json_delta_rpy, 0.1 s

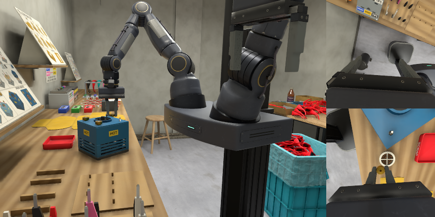R 352 -313 120, 0 0 -100, 98 -19 0, 23. L 299 438 343, 0 0 -100, 0 -100 0, 110. Base. Camera 654 744 337, -46 -87 -17, -88 47 2

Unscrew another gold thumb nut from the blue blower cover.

{"right": {"position": {"x": -3.1, "y": -5.5, "z": -5.8}, "rotation": {"roll": 0.0, "pitch": 0.0, "yaw": -3.9}, "grip": 0.09}}
